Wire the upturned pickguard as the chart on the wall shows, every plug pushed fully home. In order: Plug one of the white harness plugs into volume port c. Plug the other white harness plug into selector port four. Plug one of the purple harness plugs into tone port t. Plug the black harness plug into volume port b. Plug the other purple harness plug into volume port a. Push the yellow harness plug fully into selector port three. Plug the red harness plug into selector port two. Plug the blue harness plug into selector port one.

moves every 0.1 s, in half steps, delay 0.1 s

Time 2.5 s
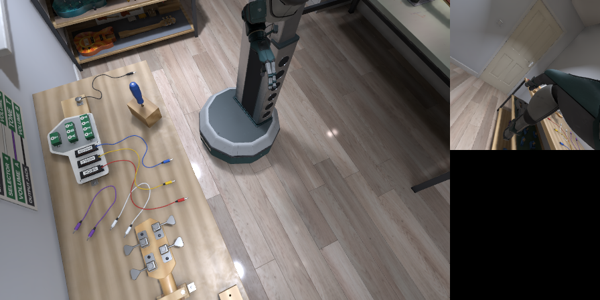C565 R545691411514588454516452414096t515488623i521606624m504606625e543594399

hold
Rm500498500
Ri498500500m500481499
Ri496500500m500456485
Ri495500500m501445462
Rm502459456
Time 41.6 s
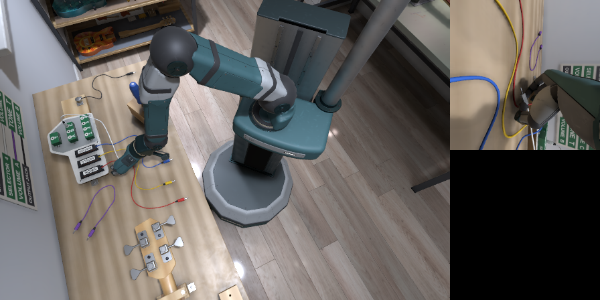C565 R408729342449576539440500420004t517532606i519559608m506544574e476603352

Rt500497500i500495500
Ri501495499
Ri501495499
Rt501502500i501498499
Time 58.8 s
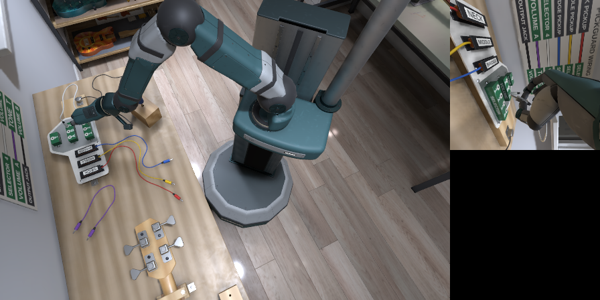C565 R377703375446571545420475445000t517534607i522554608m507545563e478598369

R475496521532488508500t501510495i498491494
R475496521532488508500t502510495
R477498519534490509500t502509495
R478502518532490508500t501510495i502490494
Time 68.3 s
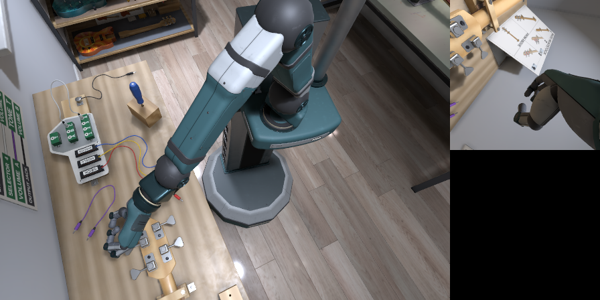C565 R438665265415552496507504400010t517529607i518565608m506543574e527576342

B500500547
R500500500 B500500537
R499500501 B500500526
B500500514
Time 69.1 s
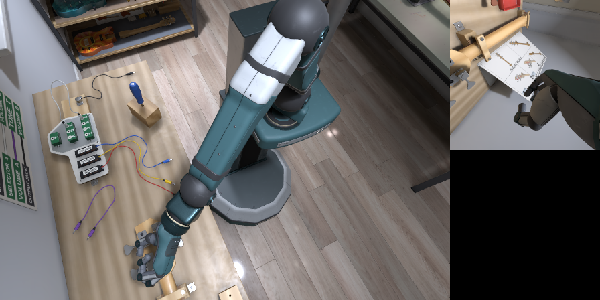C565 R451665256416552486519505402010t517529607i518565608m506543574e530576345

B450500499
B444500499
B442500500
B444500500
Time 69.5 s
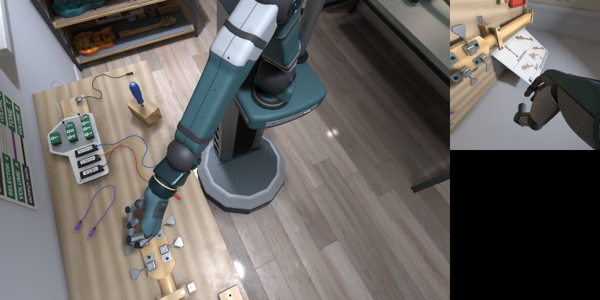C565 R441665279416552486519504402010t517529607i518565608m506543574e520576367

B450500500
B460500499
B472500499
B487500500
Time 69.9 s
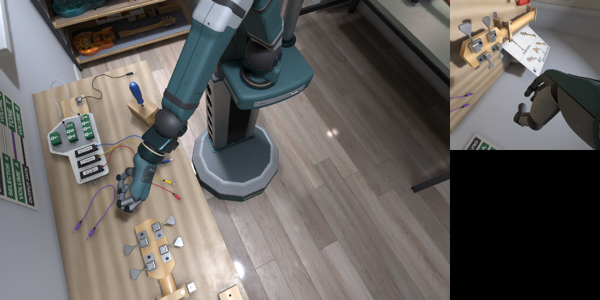C565 R434665296416552486519504402010t517529607i518565608m506543574e513576383

B497500496
B501500487
B501500474
B500500463
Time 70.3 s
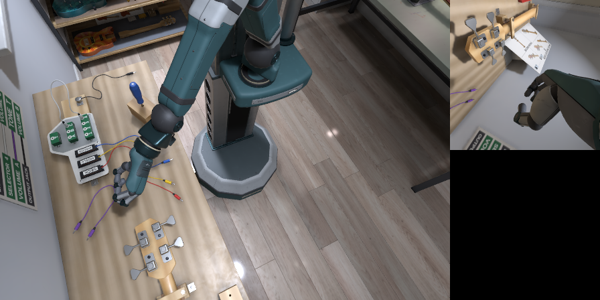C565 R429665300415552490515504401010t517529607i518565608m506543574e511576384

R499500501 B500500453
R499500501500500500500 B500500444
B500500437
R499500501 B500500431
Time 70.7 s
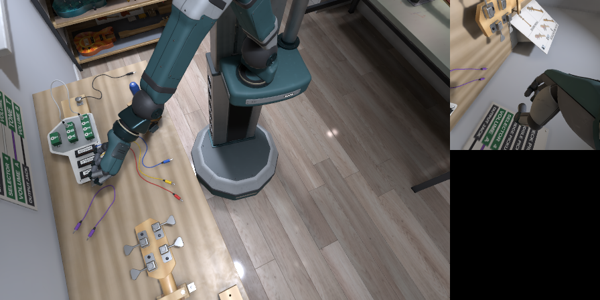C565 R410665318415552504498504400010t517529607i518565608m506543574e505576388

B500500426
B500500423
B500500423
B500500424
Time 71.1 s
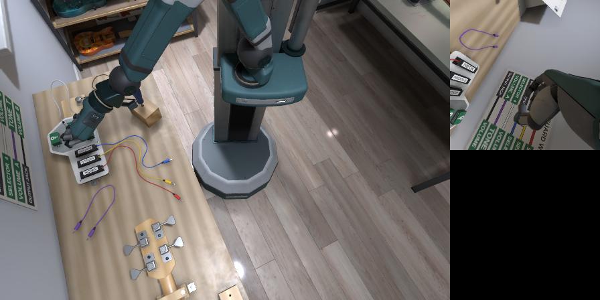C565 R388665348418552523475504403010t517529607i518565608m506543574e497576394

B500500425
B500500430
B500500436
B500500443
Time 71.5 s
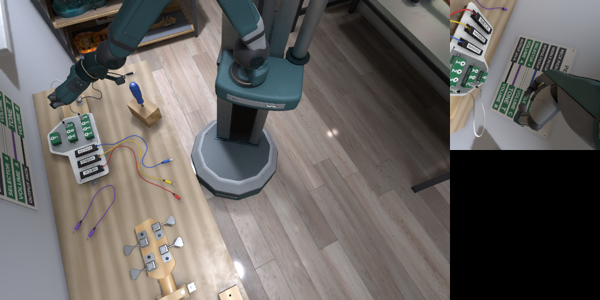C565 R375665380425552540455504411010t517529607i518565608m506543574e491576401

B500500451
B500500462
R501500499 B500500473
B500500484
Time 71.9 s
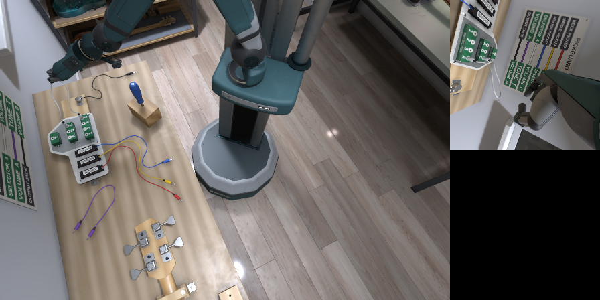C565 R371665398430552549445504417010t517529607i518565608m506543574e489576406

R501500499
hold
hold
hold
R502498490492502497500t500497500i500502500
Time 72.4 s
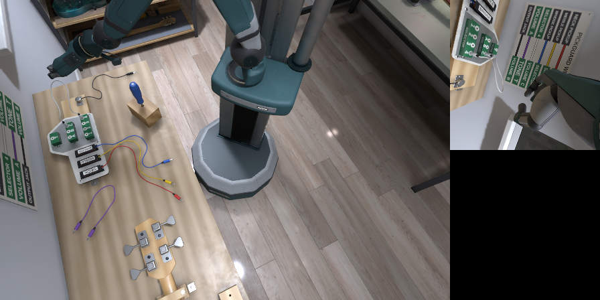C565 R371665400430552550444504417010t517529607i518565608m506543574e489576406

R503498480482506495500t500495500i500504500
R506502466476508495500
R507508455472508494500
R508516445469508491500
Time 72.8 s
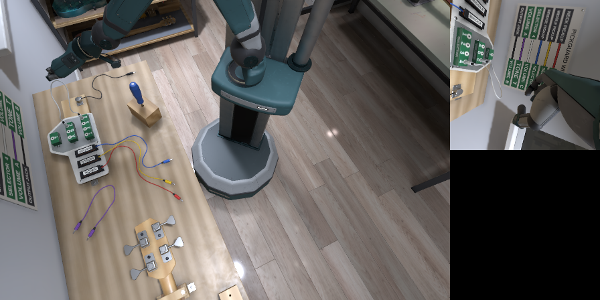C565 R372666394434561545441495420016t517525606i518569608m506544574e489576405

R511522437469506491500
R513524432469506491500
R512526428468506489500
R513530424469506488500
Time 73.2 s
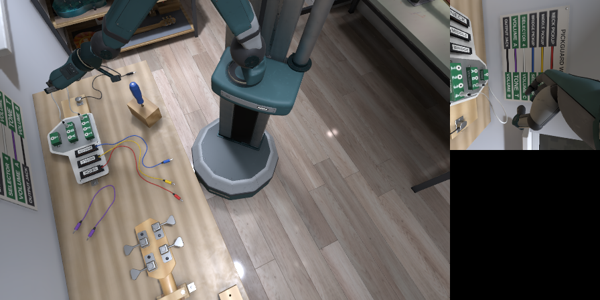C565 R375671381442575532435481426017t517525607i518569608m506544574e487577402

R515534420469504488500
R515534420471504487500
R515534420471504487500
R516534418471506487500
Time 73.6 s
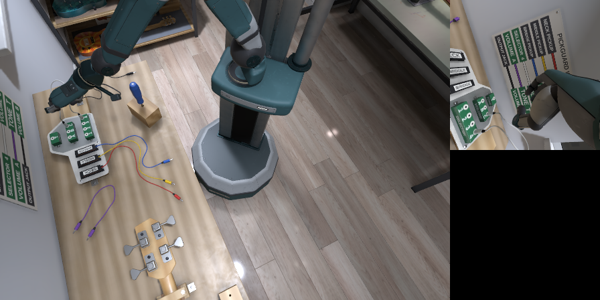C565 R378679364451585516430472434017t517525607i518569608m506544574e483580396

R516536418472506485500
R515538417472506485500
R515538417472506485500
R515538417473506484500
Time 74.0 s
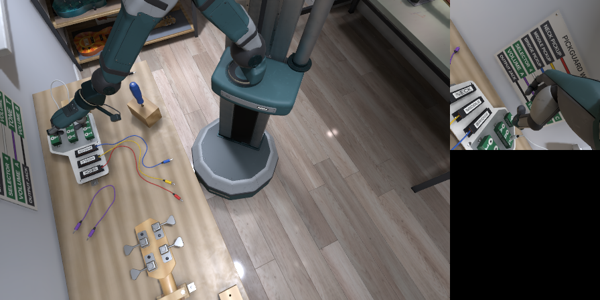C565 R381687346461592499424467445017t517525607i518569608m506544574e478585390

R516538418475506482500
R516540418476506484500
R516540418476506484500
R516542418475508482500
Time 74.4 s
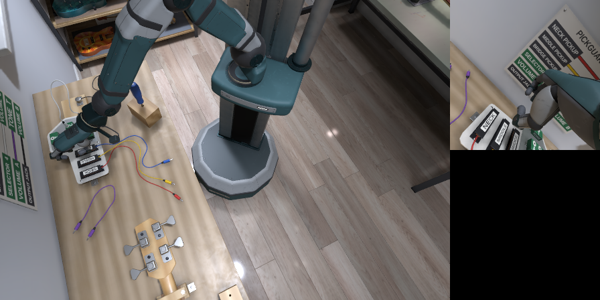C565 R385696328473595483417468455017t517525607i518569608m506544574e473591381

R515542420475510482500
R515542420476510481500
R515542420478510480500
R516544421478510480500
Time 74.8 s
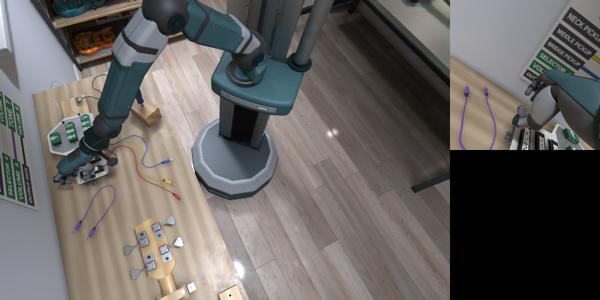C565 R389705310485593468410474466017t517525607i518569608m506544574e469600372

R516544424478510480500
R513542427478512480500
R511542431479512481500
R513540438482512481500
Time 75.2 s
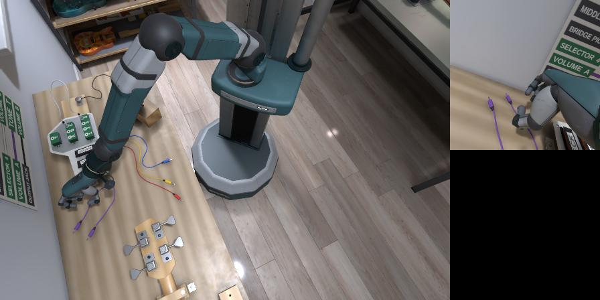C565 R392715293496589454404484478017t517525607i518569608m506544574e466610363

R511538445482512481500
R507534455483514483500
R507530463486512486500
R505526473490508490500
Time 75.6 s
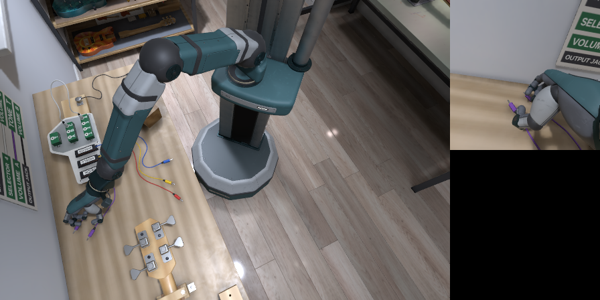C565 R394722281503582443401496489017t517525607i518569608m506544574e465619358

R505524482494504494500
R503516492497502497500
hold
hold
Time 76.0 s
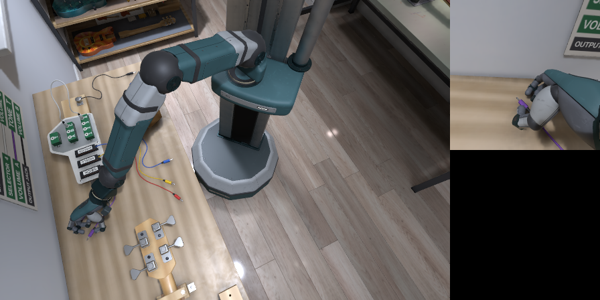C565 R395727278505580440400500492017t517525607i518569608m506544574e465623356

R500500500
R499504499
R499508499
R499510499
R499510499
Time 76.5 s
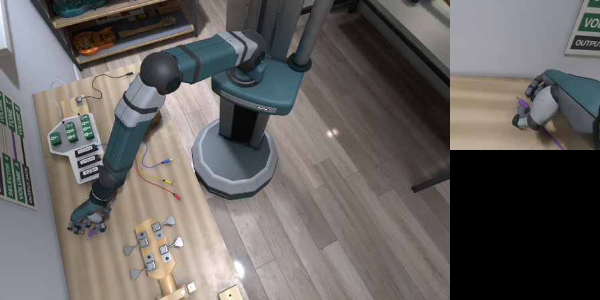C565 R395728277505580440400500492017t517525607i518569608m506544574e465624356

R500510500
R500510500
R500510500
R500510500
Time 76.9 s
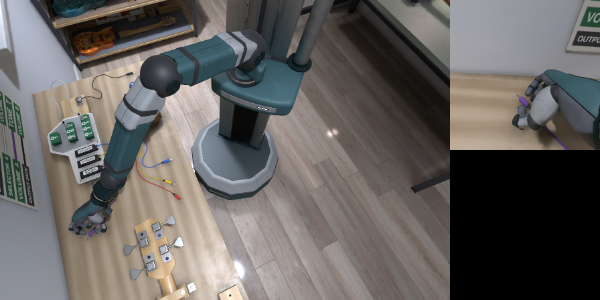C565 R395730277505580440400500492017t517525607i518569608m506544574e464626355

R500510500
R500510500i499500500
Rt499500500
R500500500
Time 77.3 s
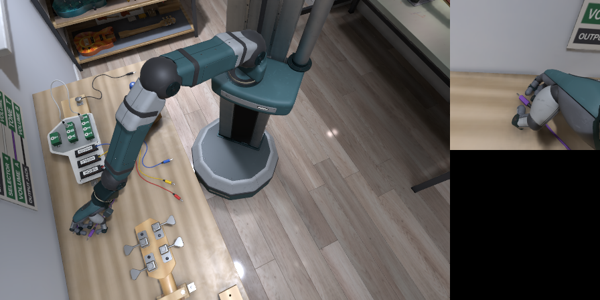C565 R395731277505580440400500492017t518525606i517569607m506544574e464627355

hold
hold
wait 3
Rt500505500i500495500
hold
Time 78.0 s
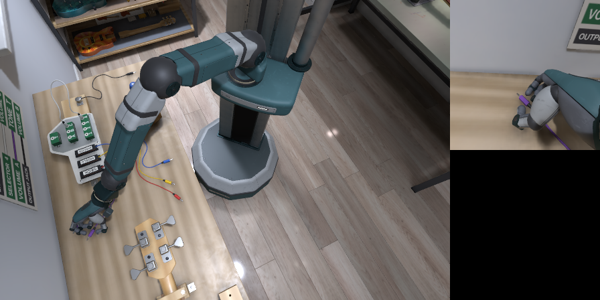C565 R395731277505580440400500492017t517525606i517569608m506544574e464626355

hold
Ri501495500
R501502499i501495500
Rt500502500i501495500
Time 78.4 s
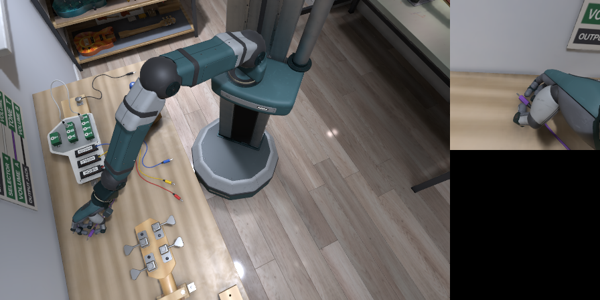C565 R395731277505580440400500492009t518530606i518563608m506544574e464626355

R500502500t500503500i500495500
Rt500503500i500495500
Rt500503500i500495500
Rt500504500i501495500
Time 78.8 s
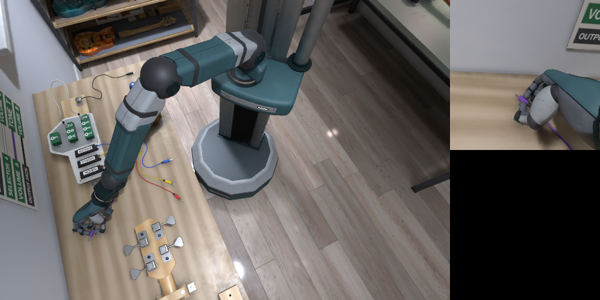C565 R395731277505580440400500492003t518532606i518558608m506544574e464626355

Rt500500499i500499499
Rt501503498i501496497m500500498
Rt501506496i501494495m500500497
Rt501506498i501495497m500500497
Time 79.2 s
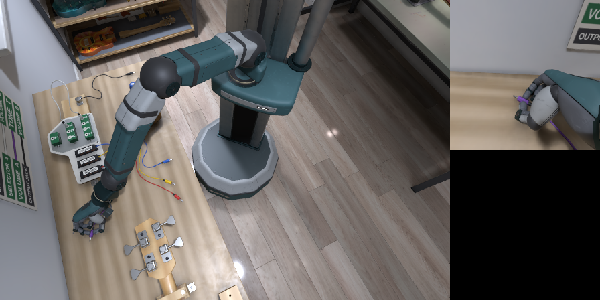C565 R395731277505580440400500492001t518534605i519556607m506544573e464626355

Rt500503500i501496499m500500497
Rt500502500i501497499m500500497
Rm500500497
Rt500503499i500496498m500500497
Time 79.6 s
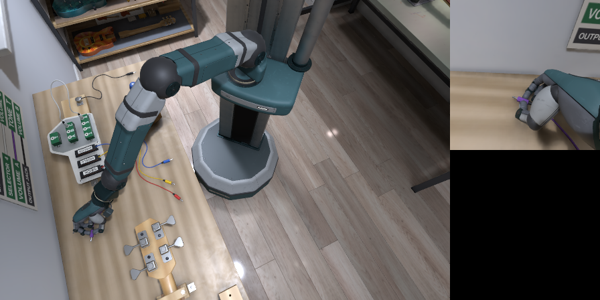C565 R395731277505580440400500492000t518535606i519556608m506544569e464626355

Rt500502499m500500497
Rm500500497
Rm500500497
R499496501t500504498i501495497m500501498
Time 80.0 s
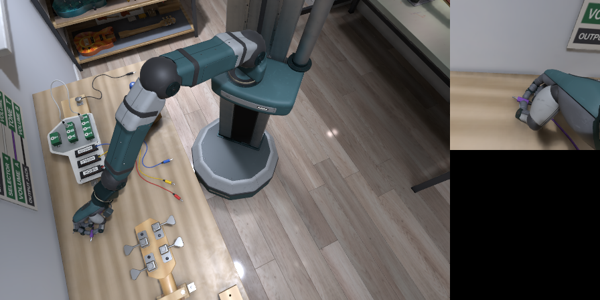C565 R395731277505580440400500492000t518535606i519556608m506544565e464626355

R498484504t501508496i502491495
R496474510501500501500t501507497i502492496
R490468518504500504500t501508497i502491496
R484466527507496510500i501491495m500500499
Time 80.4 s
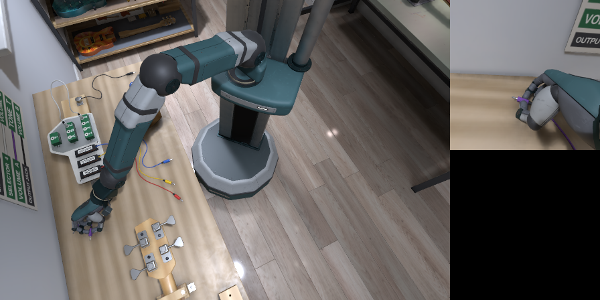C565 R394727279504580441400499492000t518535606i520555608m506545564e464622357

R478468535511490517500
R475470540515486522500
R474472545519484523500
R472474549521484525500
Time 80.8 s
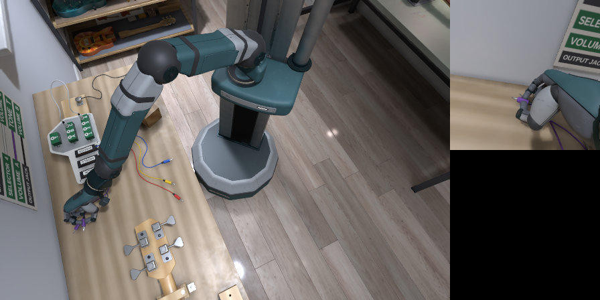C565 R389721287497586449402487483000t517535606i519555608m506545563e464616362

R471474550521486525500
R472478552521486525500
R471480550521486525500
R470482553522488523500
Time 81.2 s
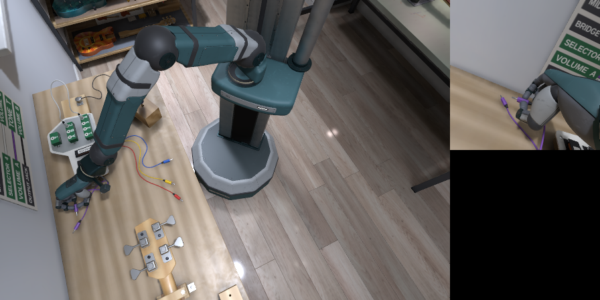C565 R382716298485591462409472469000t517535606i519555608m506545563e463612367

R469482552522488523500
R470484553525488523500
R469484552525488523500
R470486553525490523500
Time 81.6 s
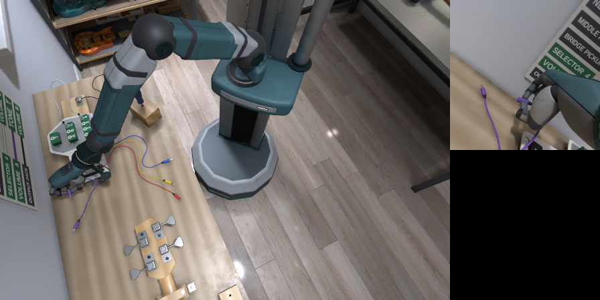C565 R375712310471593476418463455000t517535606i519555608m506545563e462609372

R472488552525490523500
R470488553525490523500
R471488550526490522500
R471490550526492522500
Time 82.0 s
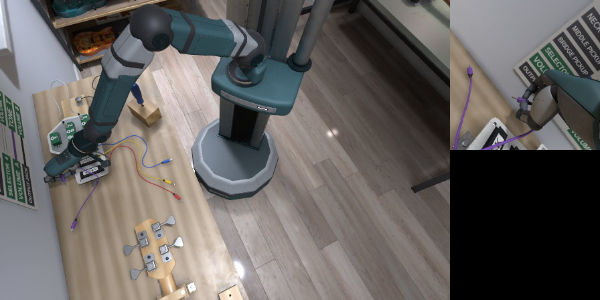C565 R368709322457590490430460442000t517535606i519555608m506545563e460607376

R472490552526492522500
R472492552528492520500t502509496
R471492550528492520500
R472494549528492520500
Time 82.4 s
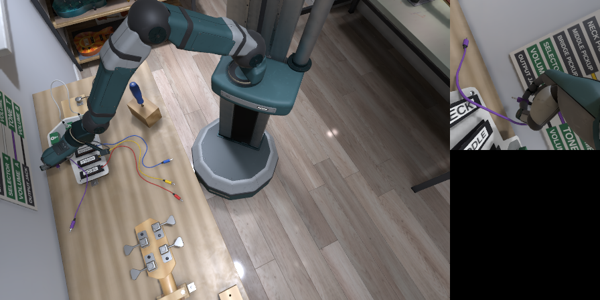C565 R361707333443582504440462429000t517535606i519555608m506545563e459607380

R472496549529492519500
R473496547529494519500
R473496547529494519500
R475498546529494519500
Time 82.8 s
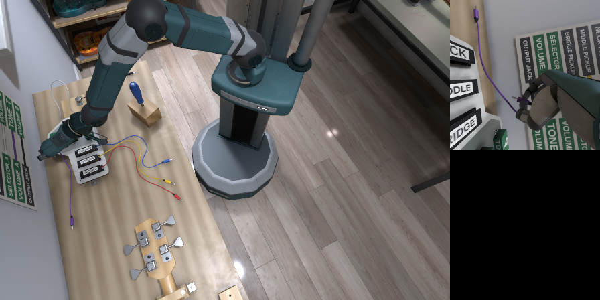C565 R355705344431570517450471418000t518535606i519555608m506545563e457608383

R476498545529494519500
R476500542529494519500
R478504541531494518500
R481506535529494516500
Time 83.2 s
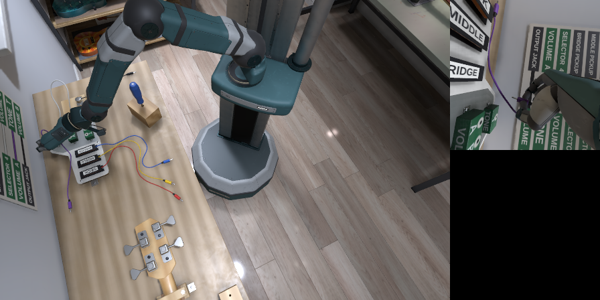C565 R349704354421554527458483411000t518535606i519555608m506545563e454610386

R484506529525494515500
R487510524522496512500
R491514520517498509500
R493512513508500506500
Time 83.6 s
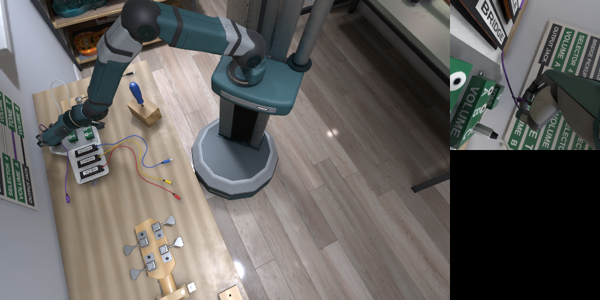C565 R346706360415540533463496407000t518535606i519555608m506545563e452613387

R497506506503500503500
hold
hold
hold
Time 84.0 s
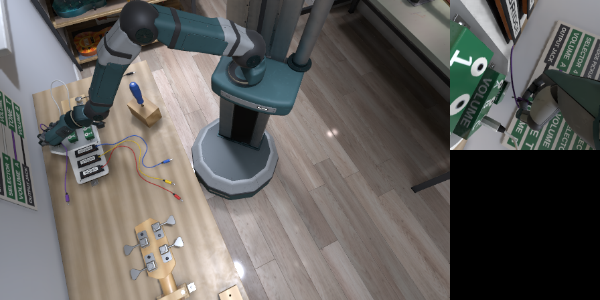C565 R345707361414538533463498407000t518535606i519555608m506545563e451614387

R500502500499502496500
R500502500497502491500
R499500499495504489500
R499502499495504489500
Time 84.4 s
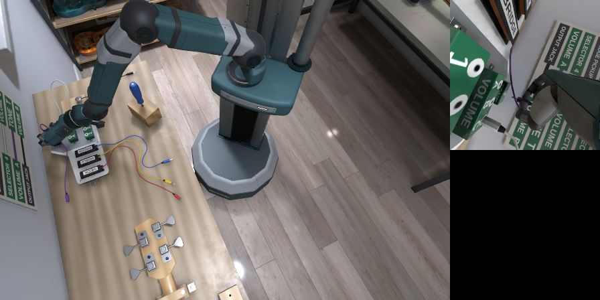C565 R345707361416543534462498408000t518535606i519555608m506545563e451613388

R499504501495504489500
R499504501495504489500
R500506500495504491500
R500508500496502493500
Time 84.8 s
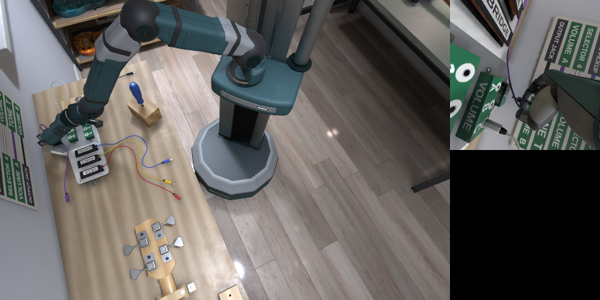C565 R345709361421551534459497409000t518535606i519555608m506545563e452613388

R500510500497502494500
R500508500
R500508500
R500506500
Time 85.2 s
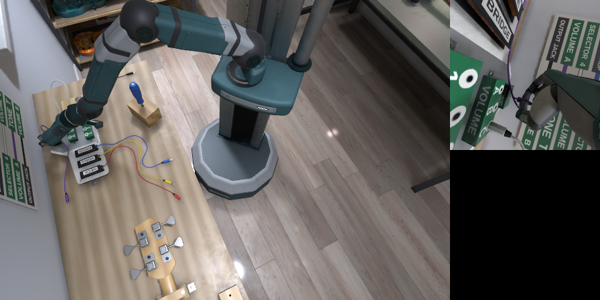C565 R345711361423553534458497409000t518535606i519555608m506545563e451614388

R500506500
R500504500
R500504500
R500504500t501510495i502490494
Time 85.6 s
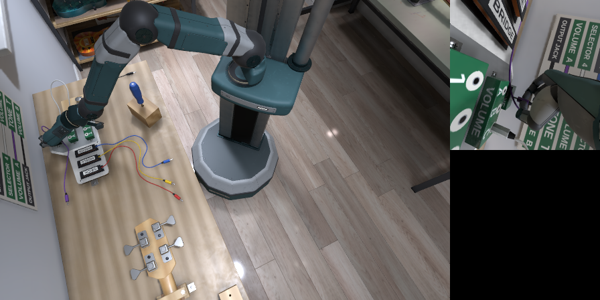C565 R345712361423553534458497409000t518535606i519555608m506545563e451615388

R500504500t501509496
Rt501511494i502489493
Rt502513493i502486491
Rt502515492i502485490
